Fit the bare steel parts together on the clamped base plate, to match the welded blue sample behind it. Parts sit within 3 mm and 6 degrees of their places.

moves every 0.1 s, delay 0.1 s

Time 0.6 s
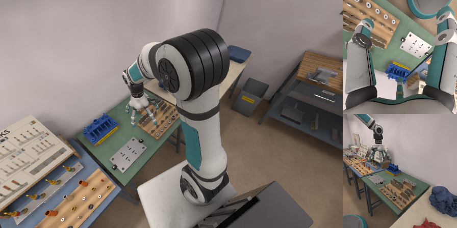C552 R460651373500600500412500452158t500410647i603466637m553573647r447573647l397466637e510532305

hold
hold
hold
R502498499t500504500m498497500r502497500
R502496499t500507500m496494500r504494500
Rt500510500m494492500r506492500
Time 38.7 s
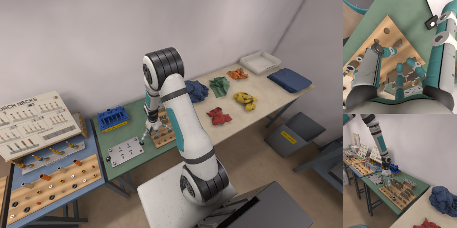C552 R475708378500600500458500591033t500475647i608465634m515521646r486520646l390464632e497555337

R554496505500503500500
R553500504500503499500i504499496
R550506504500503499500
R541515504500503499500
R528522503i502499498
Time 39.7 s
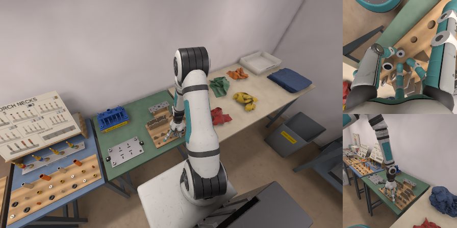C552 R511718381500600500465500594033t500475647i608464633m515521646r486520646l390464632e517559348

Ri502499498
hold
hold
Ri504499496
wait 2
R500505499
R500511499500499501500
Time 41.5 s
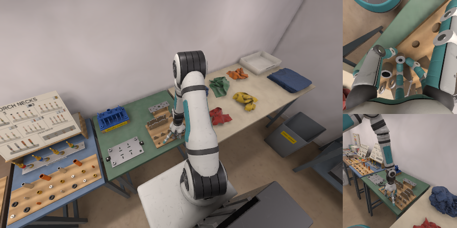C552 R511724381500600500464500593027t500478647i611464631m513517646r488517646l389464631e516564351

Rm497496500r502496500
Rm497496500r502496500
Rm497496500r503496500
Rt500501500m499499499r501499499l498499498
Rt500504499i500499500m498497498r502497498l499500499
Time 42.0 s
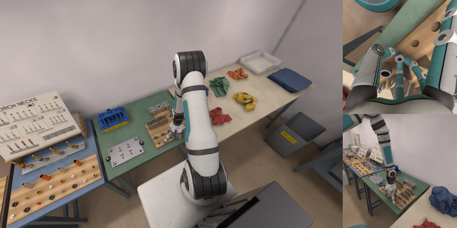C552 R511723382499600500464500593021t500477646i612464630m510513647r490513647l389464631e516564351

Rt500507497i497501503m496495496r504495496l502501502
Rt500507496i494502505m495494496r504494496l506502505
Rt500507497i493503506m495493496r505494496l507502505
Ri494502505l507502505
R501496499i494502505m495494496l506502504
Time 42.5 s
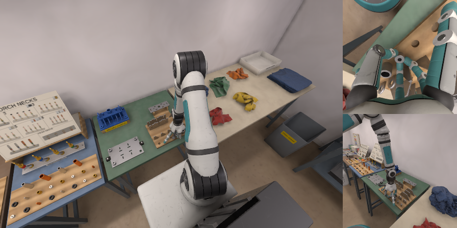C552 R511724381499600500464500593018t500480645i606466636m510513646r491513646l396466637e516564351

R501491499t500505497i494502504l506502504
R499481498t500506497i496501502l507502504
R495470496i498500501l507502504
R484469492i496501503l506502503
R470477485500498500500i494502504l505502503
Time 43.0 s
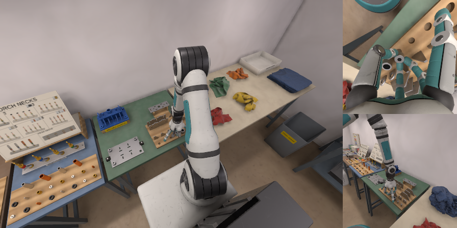C552 R509714380499600500464499593018t500480645i599468640m510512646r491513646l405469643e516558346

R459487480500497500500i497501502l504501502
R456495477500496500500i501500499l503501501
R455500477500496500500i501500499
R455502477499497500500
R455502477499497501500i498501501m495495497
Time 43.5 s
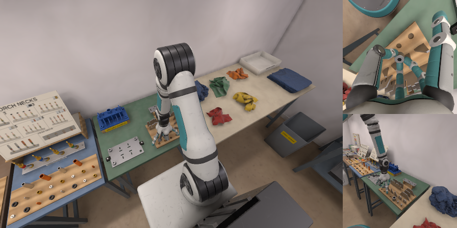C552 R487710369500600500459500591018t500480645i596469642m510512646r491513646l411471645e503552337

R456502477500497501500i497501501
R456502477500497501500
R455502478500497501500i497501501
R456504479500497501500i496501502
R459506479500496501500
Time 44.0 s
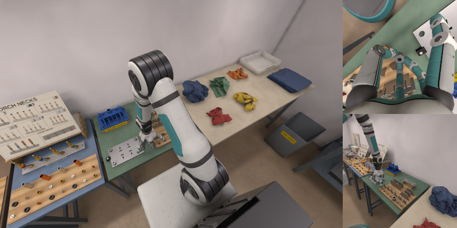C552 R462712358500600501454500589018t500480645i592470644m509512646r491513646l411471645e488554330

R466510482
R475515487
R486516492499499501500
R495512497
R500506499
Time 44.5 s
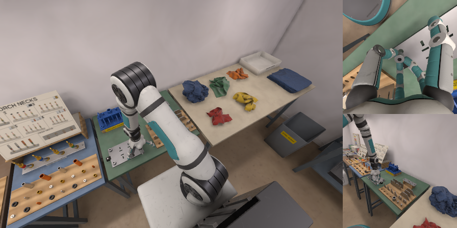C552 R448719350500600500450500587018t500480645i589471645m509512646r491513646l411471645e476560326

R501502499
hold
R501499500
hold
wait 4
R501502501
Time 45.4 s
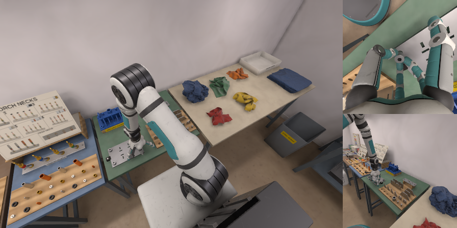C552 R448720350499600500450500587018t500480645i589471645m509512646r491513646l411471645e475562327

R500505503
R500507503
R501507501
R502506499
R501505499
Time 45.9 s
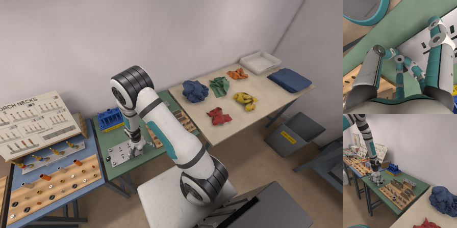C552 R447724351500600500450500587018t500480645i589471645m509512646r491513646l411471645e474565329

hold
R501500500
Rt500505497m496496497r503495497
Rt500504498m496497498r503496498
Ri501500499l499500500
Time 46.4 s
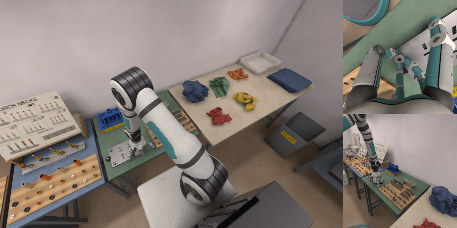C552 R447725351499600500450500587018t500480645i589471645m509512646r491512646l411471645e473566329

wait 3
Rt500502499m498498499r502498499
Rt500501500m500499500r501500500
Rt500499500m500501500r500501500
Ri499500500m501501500r499501500
Rt500499500m501501500r499501500
Rt500499500m501502500r499501500
Rt500496500m503504500r497504500
Rm503505500r497505500
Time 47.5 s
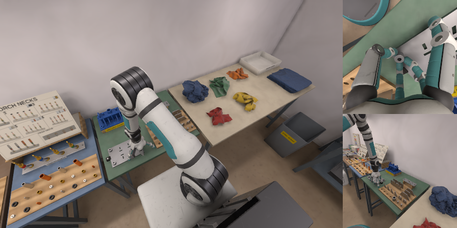C552 R447725351499600500450500587021t500478646i589471645m510513646r490513646l410471645e473566329

Rt500498500r497504500
Rt500501499m501501500r499501500
R501496500t500502499
R501491500t500503500
R507484504t500501502i524492485m498499501r501499501l477492484
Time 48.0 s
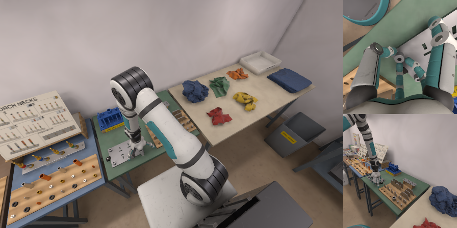C552 R447725351499600500450500587029t500475645i589471644m513517646r487517646l410471645e473566329

R516477512t500502502m498497501r502498501
R526475521t500504500m497497500r503497500
R533477528500501499500t500506500
R536480530t500503499m498498499l499500499
R536482530t500505498i499500501m497495498r503496498l503501502
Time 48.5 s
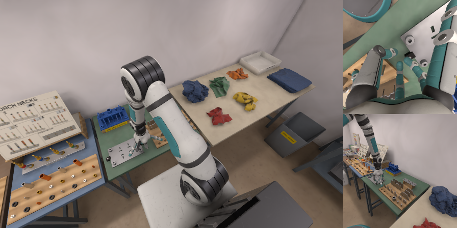C552 R457714360500600500451500587021t500480647i612464630m510514647r489515646l388463630e483557331

R533486527t500501500i501500499m501500500r500501500l500500499
R528492523t500503499m499499499r501499499l499500500
R520499516t500499501m501502501r499501501l498499498
R510505508i502499498
R504506502t500499501
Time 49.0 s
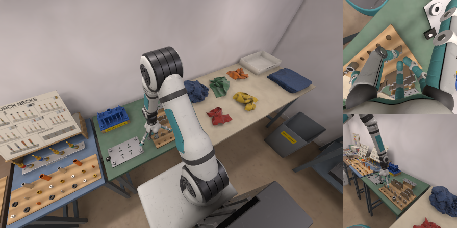C552 R472709373500600499451501587016t500484646i611464631m509513646r491513646l388464629e495554335

R501503500501500500500l499500500
Ri501500499
hold
hold
Ri502499498
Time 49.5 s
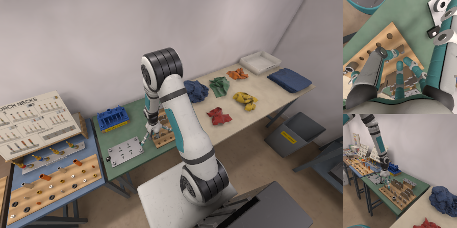C552 R473710374500600500451500587018t500483647i611464631m510514646r490514646l387463629e495555336

Ri502499498
hold
hold
R501505500
R501512500
R501517500
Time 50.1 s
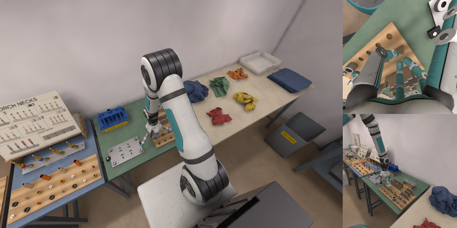C552 R473712374500600500451500587018t500483647i613463629m510514646r490514646l387463629e494556337

R502520499
R502518499
R501514500
R501508499
R501502499
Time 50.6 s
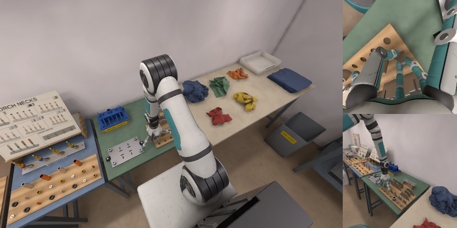C552 R473721374500600500451500587018t500483647i613463629m510514646r490514646l387463629e492563342

hold
Rt500502500m499499500r501499500
Rt500505500m497496500r503496500
Rt500505500
Rt500505500m497496500r503496500
Rt500505500m497496500r503496500
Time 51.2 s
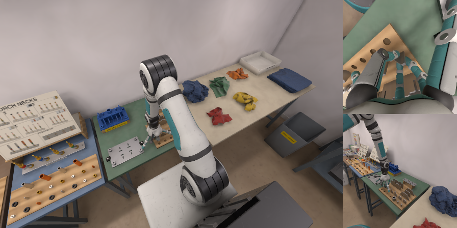C552 R473721374500600500451500587011t500487647i613463629m508511647r492511647l387463629e491564342

Rt500505500m497496500r503496500
Rt500500499m498498500r504495500
Rt500510494i498501501m494492494r506492494l501500501
Rt500519486i496502504m489485487r511486487l504501504
Rt500527480i494502505m485480482r514481481l506502506
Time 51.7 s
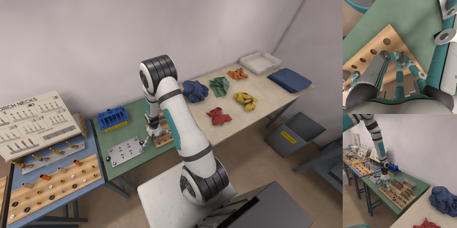C552 R473721374500600500451500587005t500490647i612463630m507508648r494508648l387463629e491563342

R501498500t500525481i494502505m486482483r514482483l507502506
R501492500t500524482i494502505l508503506
R499485499i494502505r513482484l506502505
R490475496i494502504
R481470493500499500500i494502504
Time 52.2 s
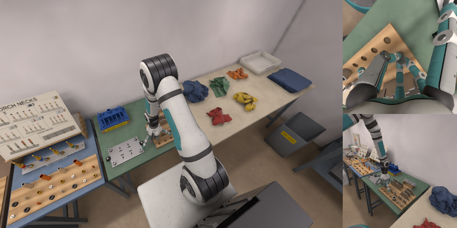C552 R473719373500600500451500587002t500492646i604466637m506507646r494507646l400467640e492561341

R479477493500494500500i494502504l500500499
R481488494499487500500i493502504r513482485
R484495495499483500500
R486497496500482501500
R486499495500481501500i496501502
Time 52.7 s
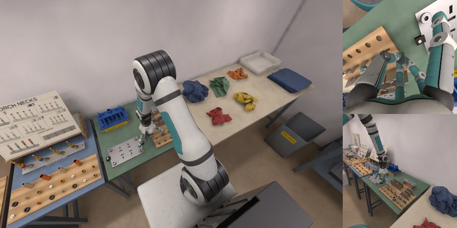C552 R462709370500600500438500578002t500492646i594469643m506507646r494507646l404469643e489556333

R484499494500481500500
R480500493500481500500
R477501493500481500500
R476502492500481500500
R476502492500481501500i498501500m487481484r513483485
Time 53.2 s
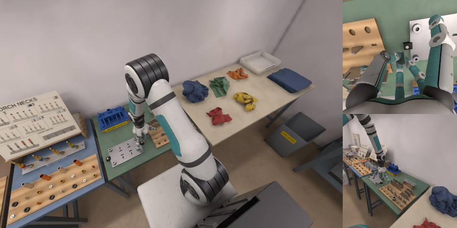C552 R452710367500600500414500551002t500492646i591470645m506507646r494507646l405469643e484557331

R476502491500481501500
R475502492500482501500
R475502492500482500500
R475501492500481500500
R475502491500481500500
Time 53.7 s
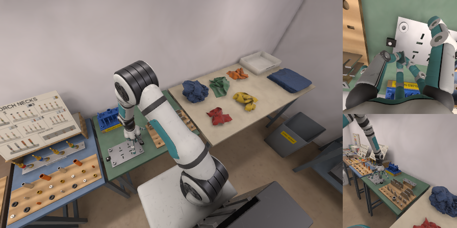C552 R438711363500600500402500518002t500492646i589471645m506507646r495508646l405469643e477561328

R475502491500481501500
R475501492500481501500
R475502492500481500500
R477502493500481500500
R481502493500482501500
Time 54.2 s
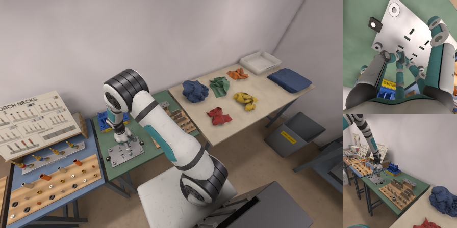C552 R424713359500600500402500482002t500492646i589471645m506507646r495508646l405469643e469565324

R486501494500482501500r512483486
R488501496500483501500
R485504495500488500500
R482507494500493500500
R487509495
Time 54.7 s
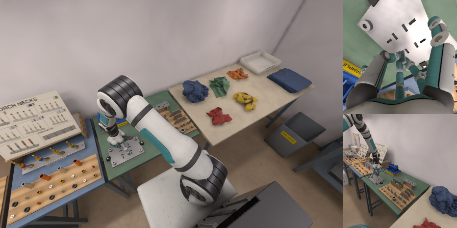C552 R414715356500600500412500453002t500492646i589471645m506507646r495508646l405469643e465570322

R494508497
R499504499
Rt500525481r511483487
hold
hold
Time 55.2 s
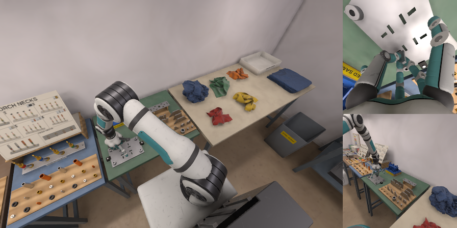C552 R410718354500600500413500451002t500492646i589471645m506507646r495508646l405469643e462574322

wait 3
R501500500499499500500
R500502500
R500504500
R501505500
R501505500
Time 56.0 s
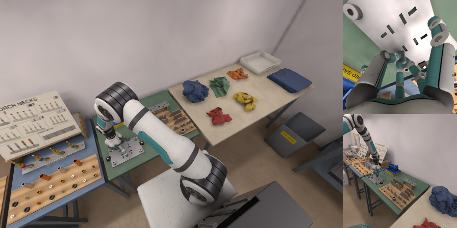C552 R410720354500600499413500451002t500492646i589471645m505508646r494508646l405469643e462575323

R501504500
hold
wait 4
Rt500513491m493489492r506491494l498499499
Rt500501500m500499500r500499500l499500500
Rt500499500m500501500r500501500
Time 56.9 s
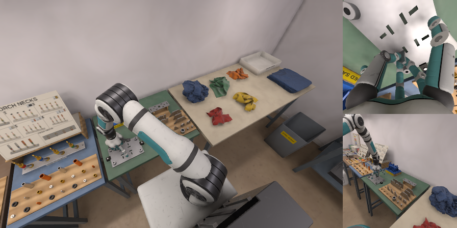C552 R410721355500600499413500450002t500492646i589471645m506508646r494508646l405469643e461576323

R502500499m500501500r500501500
Rt500500499m500500499r500500499
Rt500499499i502499499m500501499r500501499l498499499
Rt500495499i506498497m502503499r498504499l495498496
Rt500493500i512496494m503504500r497504500l490497493
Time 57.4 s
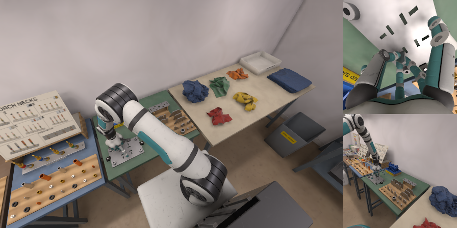C552 R410722354500600499413500450007t500489646i589471645m507510646r493510647l406470644e461576323

R501499500t500495501i516495490l486496490
Rl487496490
R501495500i510497493
R501488500i506498495l495498495
R502477500i505498496
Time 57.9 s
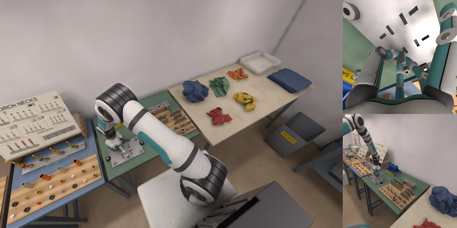C552 R410721355500600499413500450018t500483646i607466634m510513646r490514647l390465632e461576323

R502464500i504499497l498499498
R508463502500503499500l496499496
R518476505499508499500l496499496
R526489508499514500500
R528496510500517500500l497499497
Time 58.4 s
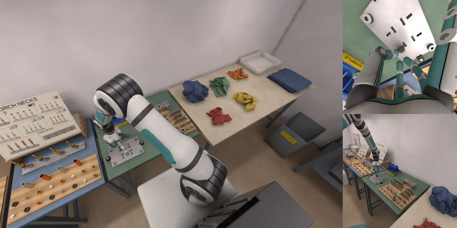C552 R414707356501600499411500455018t500483647i613464629m510514646r490514647l389464631e467565321

R529498510500519500500
R531499510500519500500
R532499510501519500500
R533500510501519499500l498499498
R533499510500519499500
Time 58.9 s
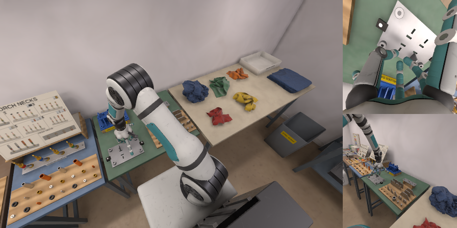C552 R429706361500600499401500488018t500483647i613464629m510514646r490514647l388464630e475560324

R533499511500519500500
R533499511500519500500l500500499
R532499511500519500500
R532500510500519500500
R533500510500519499500
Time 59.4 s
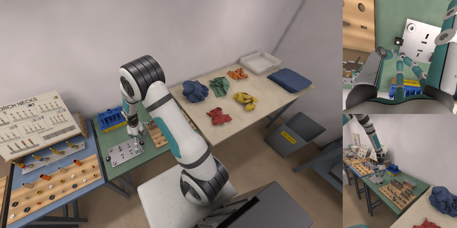C552 R446706367500600499403500524018t500483647i613464629m510514646r490514647l389464631e483557329

R533499510501519499500l498499498
R533499510501519500500l498499498
R533499511500519500500
R533500511500519500500l496499496
R532500510500519500500
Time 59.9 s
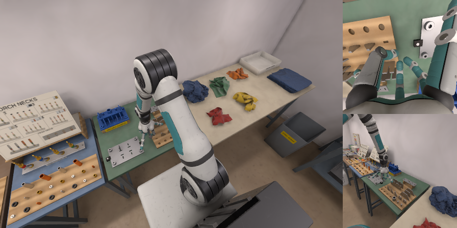C552 R463706373500600499418500557018t500483647i613464629m510514646r490514647l391464633e491554333

R531500509500519499500
R526499509500519499500l498499498
R520499507501519500500
R518501505501515500500
R521504506500509500500l496499496
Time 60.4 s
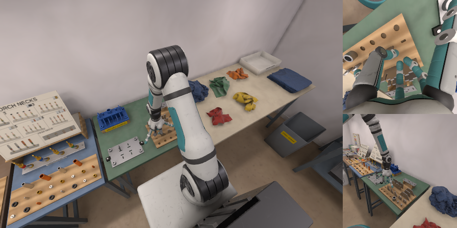C552 R477707378500600500443500582018t500483647i613464629m510514646r490514647l392465633e499553337

R519507505500505500500
R512508503
R506507501
hold
hold
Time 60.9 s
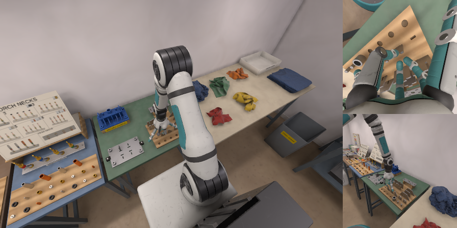C552 R485710380500600500451500587018t500483647i613464629m510514646r490514647l391465633e502556340

hold
hold
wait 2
R501505499
R502512499500501499500
R502517499
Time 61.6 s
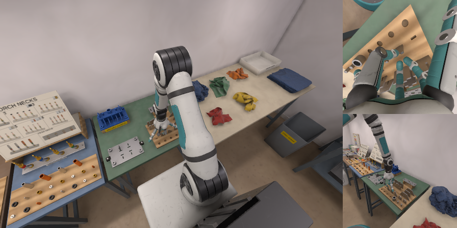C552 R485711381500600500451500587018t500483647i613464629m510514646r490514647l391465633e502556341

R501520500
R501518500
R501514499
R501507499
hold
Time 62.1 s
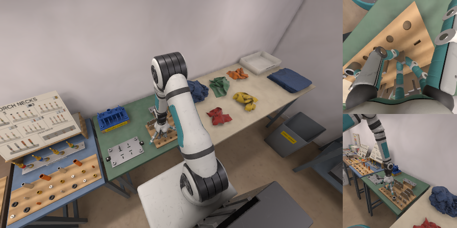C552 R485721380501600500452501588018t500483647i613464629m510514646r490514647l391465633e500563346

hold
Rt500502500m499499500r501499500
Rt500505500m497496500r503496500
hold
Rt500505500m497496500r503496500
Rt500505500m497496500r504495500
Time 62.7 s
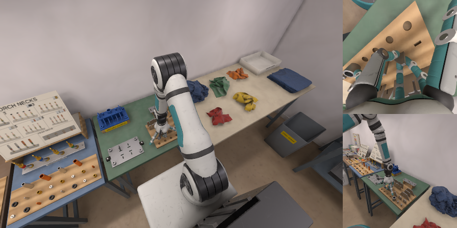C552 R485721380501600500452500588011t500487647i613464629m508511647r492511647l391465633e499564346

Rt500505500m497496500
Rt500501500m498498500r503496500
Rt500510494i499500501m494492494r506491493l497499498
Rt500519486i496501504m489485487r512484486l501500500
Rt500526480i493502506m485481482r515480481l504501503
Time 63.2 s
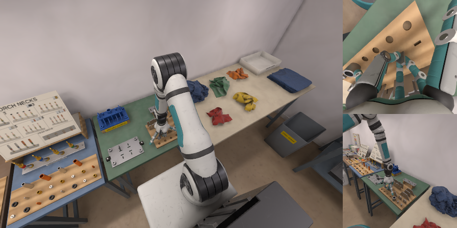C552 R485721380501600500452500588005t500490647i613464630m507508648r494508648l391465633e499564346

Rt500524481i493502506l506502505
R500493500t500524482i494502505m486482484l506502505
R499486499i494502505l506502505
R492481494500501500500i494502504l506502504
R485480489500504500500
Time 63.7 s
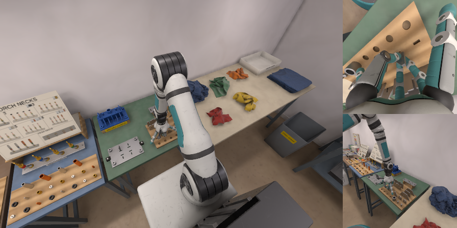C552 R485719380501600500452500588002t500492646i604466637m506508646r494507647l397467638e500562345

R483486488500510500500
R484494489500516500500i496501503l504501502
R481498488500518501500i495502503m487482485l505502503
R478499486500518501500i496501502l505502503
R475499484500519500500i500500499l504502502
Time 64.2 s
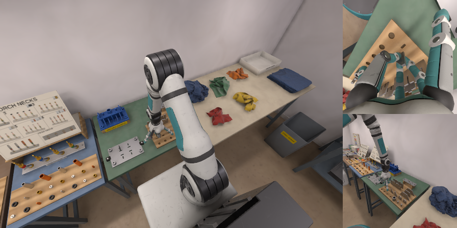C552 R475713374501600500471500596002t500492646i597469642m506508646r494507647l404469642e495557339

R474499483500519500500i498500501
R474499483500518500500i496501502l503501501
R474499483500518501500
R474499482500519501500
R474499483500519501500
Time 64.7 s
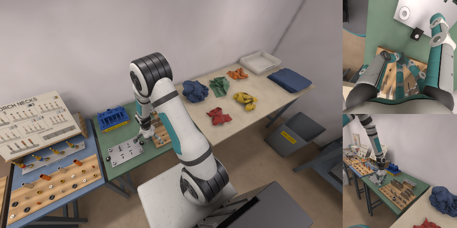C552 R461713366501600500506500600002t500492646i592470644m506507646r494507647l410471645e487557333

R474499483500518500500i498501501r515480482l501500500
R474499483500518500500
R474498483500518501500
R474498483500519501500
R474499483500519501500
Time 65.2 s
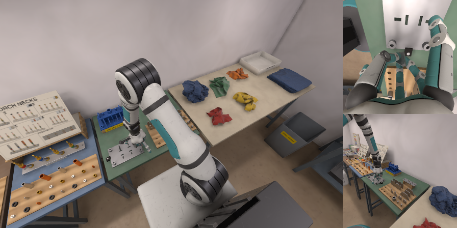C552 R446713357501600500539499592002t500492646i590471645m506507646r495507647l411471645e478558327

R474499483500518500500
R474499482500518500500
R474499483500518501500
R478499485500519501500
R482499488500519500500
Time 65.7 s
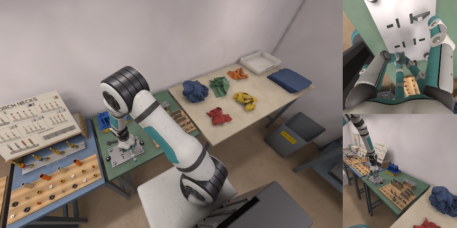C552 R432713347501600500568499573002t500492646i590471645m506507646r495507647l411471645e471560320

R487500491499518500500
R488501492499516501500
R486505490500510501500
R482508488
R487510491
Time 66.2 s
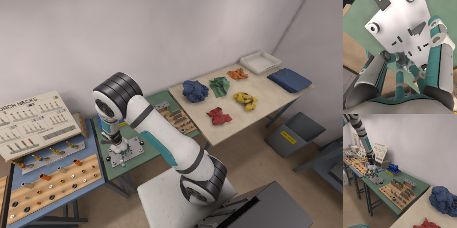C552 R423715342500600500587500549002t500492646i590471645m506507646r495507647l411471645e466563317

R495509496i499500500m487483486r515479481
R501505499
hold
hold
hold
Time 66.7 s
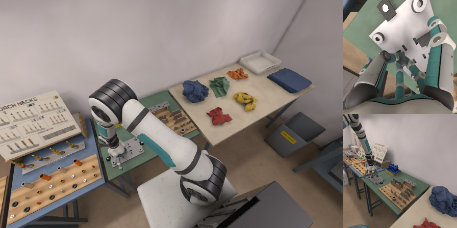C552 R419719340500600500587500549002t500492646i589471645m506508646r495507647l411471645e463567316

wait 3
R501502499
R500506499
R500507500501500500500
R501507500
R502506499
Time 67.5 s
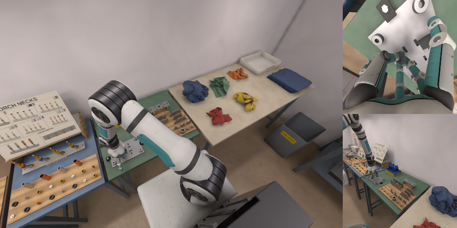C552 R419721340500600500587500549002t500492646i589471645m506508646r495507647l411471645e462569316

R501505500
R501502500
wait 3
Rm488483487
hold
hold
Rt500513492m494491494r508488491
Rt500499500m499500500r500499500
